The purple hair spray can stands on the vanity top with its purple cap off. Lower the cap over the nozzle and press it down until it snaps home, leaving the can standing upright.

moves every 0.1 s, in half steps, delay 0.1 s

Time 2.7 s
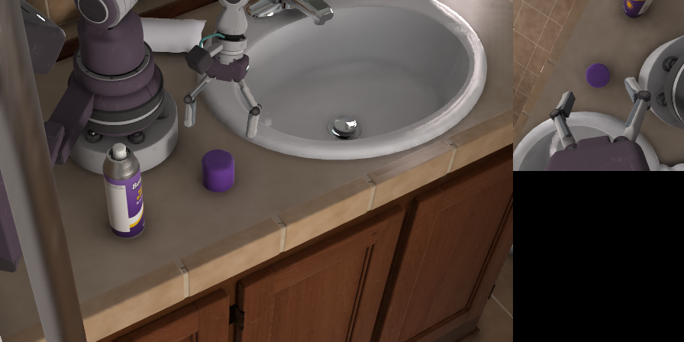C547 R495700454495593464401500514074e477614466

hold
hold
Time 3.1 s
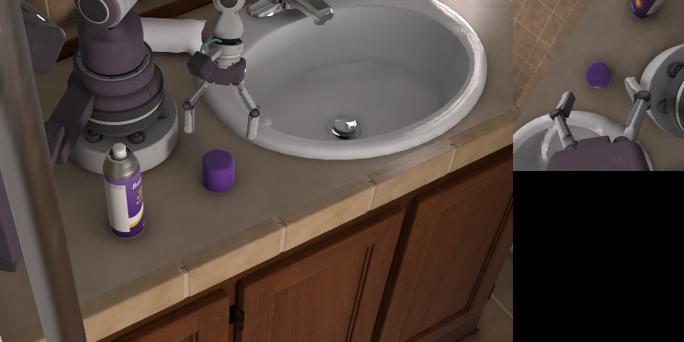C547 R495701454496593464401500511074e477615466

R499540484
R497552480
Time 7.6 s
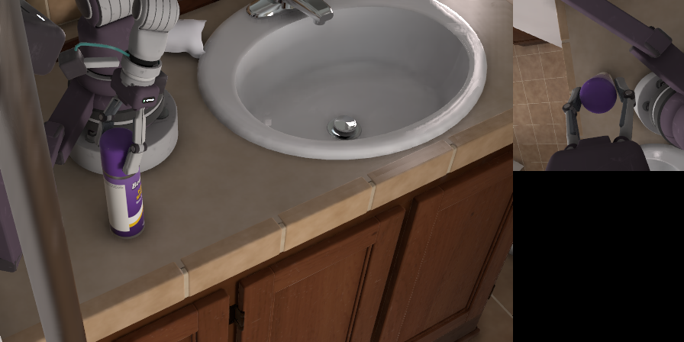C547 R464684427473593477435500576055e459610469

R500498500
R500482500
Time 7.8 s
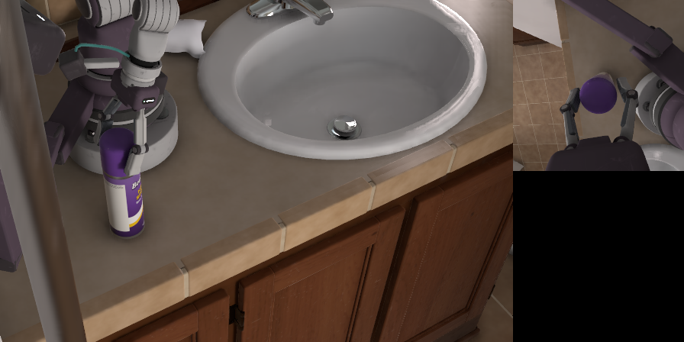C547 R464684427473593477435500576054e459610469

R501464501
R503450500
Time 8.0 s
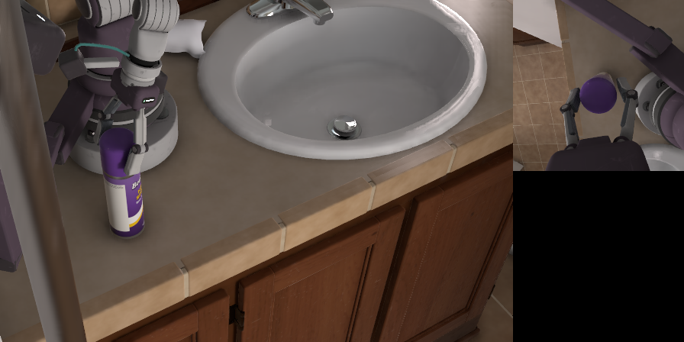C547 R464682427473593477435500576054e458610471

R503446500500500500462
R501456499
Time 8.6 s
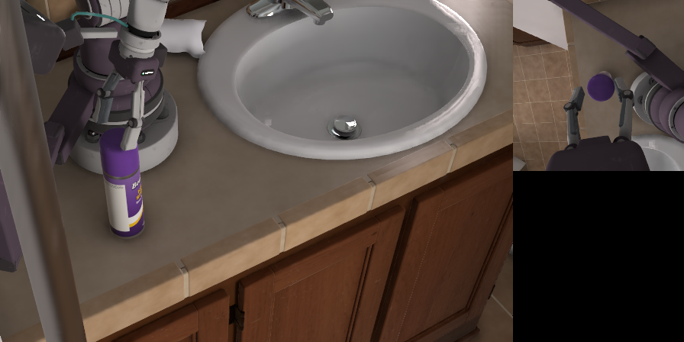C547 R464673427473593477435500576038e455610474

R500510500
R500512500
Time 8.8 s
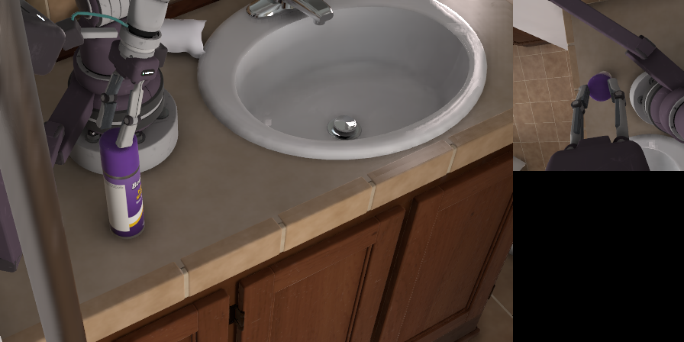C547 R464674427473593477435500576020e456610474

R500512500
R500512500
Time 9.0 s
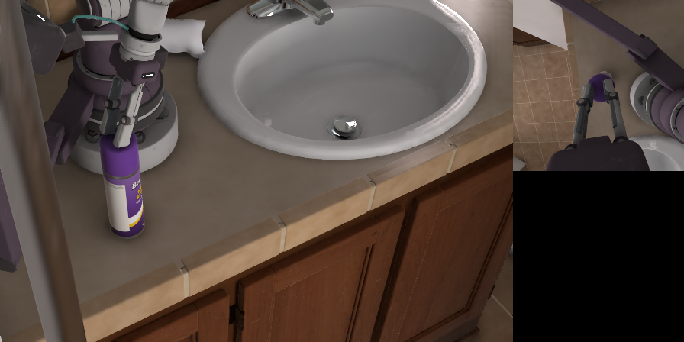C547 R464675427473593477435500576016e456610473

R500512500
R500516500
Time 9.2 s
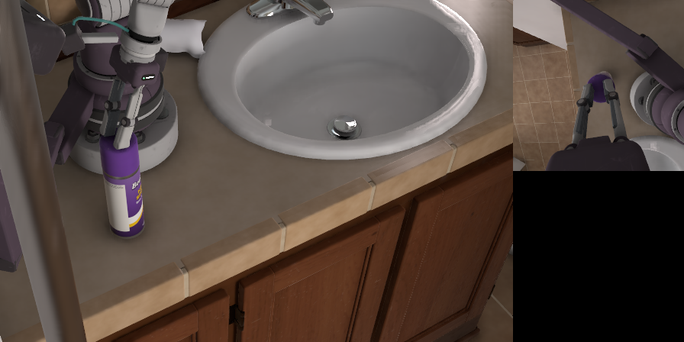C547 R464675427473593477435500576016e456610473

R500520500
hold
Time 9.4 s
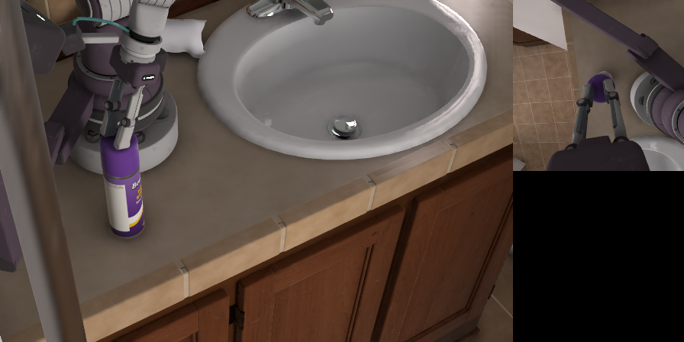C547 R464675427473593477436500576017e456610473

hold
hold
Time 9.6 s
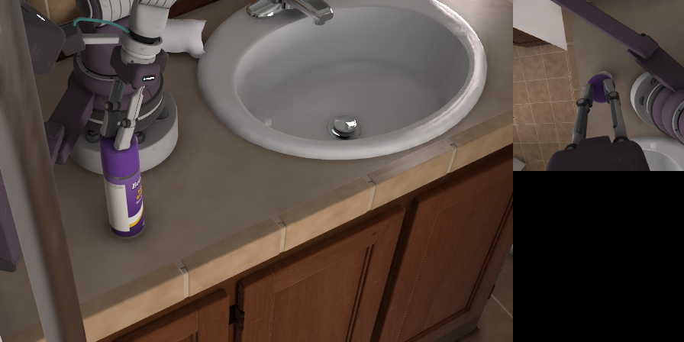C547 R464675427472593477436500577017e456610473

R500498500
R501476501500498500540
R504448504500500500540
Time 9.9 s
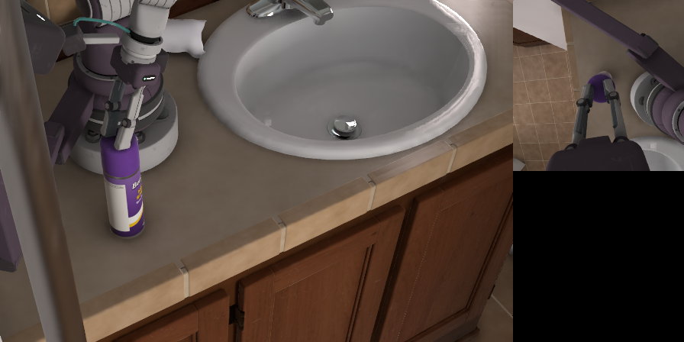C547 R464675427472593477435500576016e456610473

R510426507500500500540
R514426511500500500540
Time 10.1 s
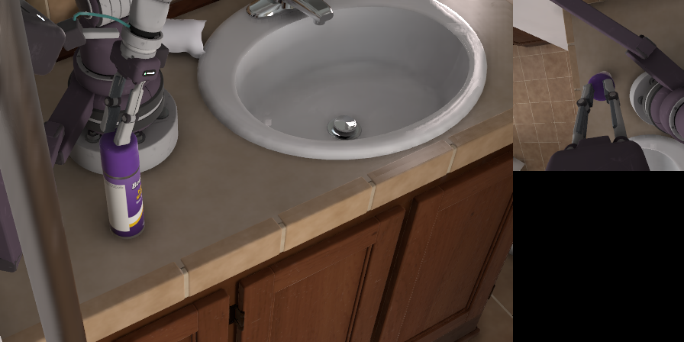C547 R465670427472593477435500576017e455610475

R516436513500500500540
R511460511501500499540
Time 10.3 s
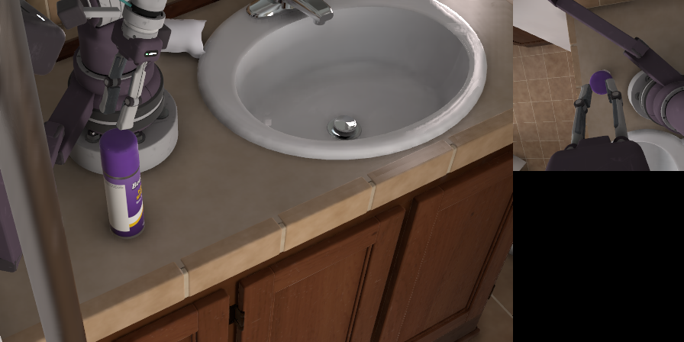C547 R466664428472593476435500576031e455610476

R507480507501500499540
R503494503500500500540
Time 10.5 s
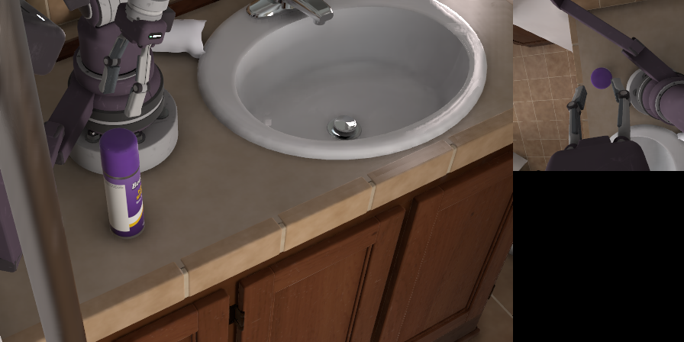C547 R467661429473593477435500576048e455610476

R501498501500500500540
hold
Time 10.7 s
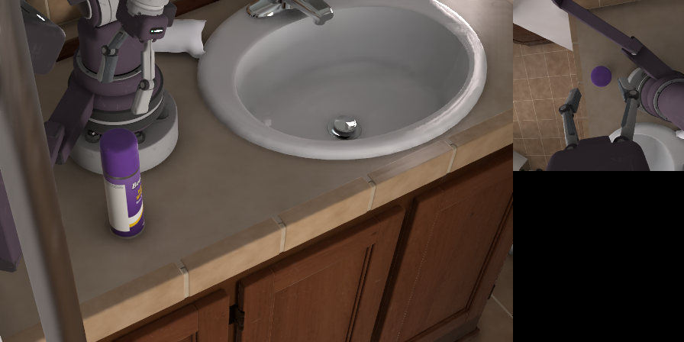C547 R467660429473593477435500576066e455610476

R500500500
hold
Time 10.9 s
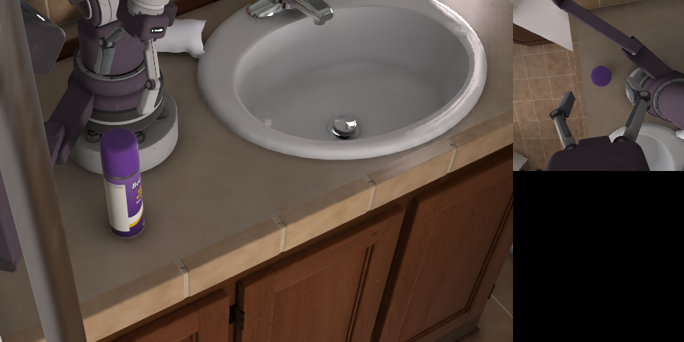C547 R467660429473593477435500576083e455610476

hold
hold
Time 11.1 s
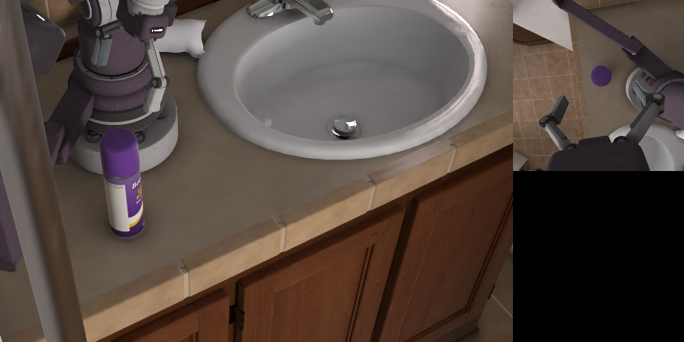C547 R467660429473593477435500576092e455610476

hold
hold
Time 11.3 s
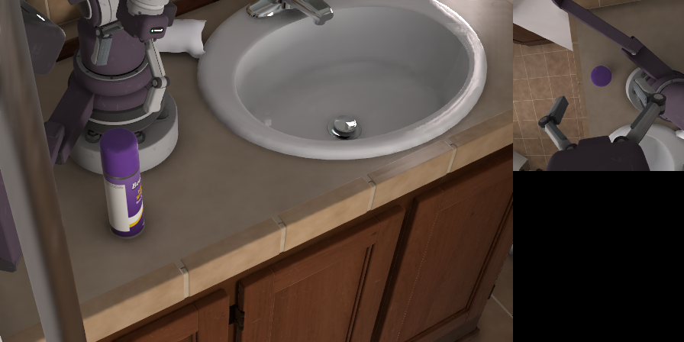C547 R467660429473593477435500576092e455610476

hold
hold
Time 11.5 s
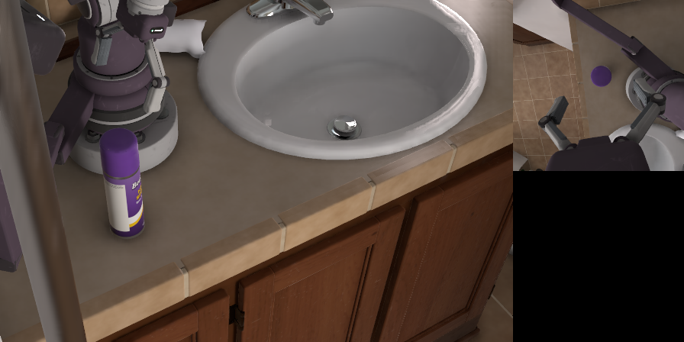C547 R467660429473593477435500576092e455610476

hold
hold
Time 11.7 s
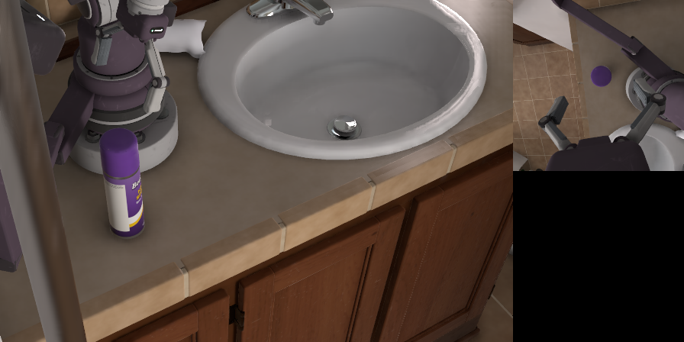C547 R467660429473593477435500576092e455610476

hold
hold
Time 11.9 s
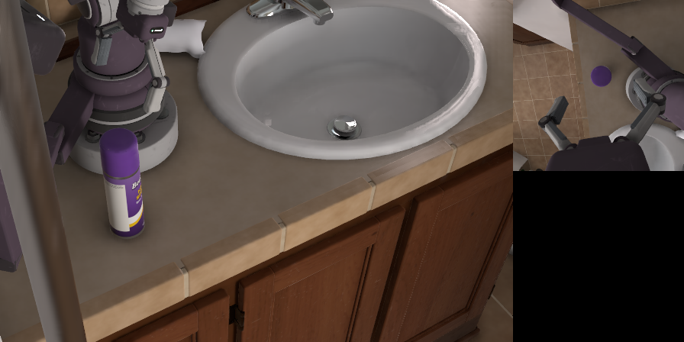C547 R467660429473593477435500576092e455610476

done
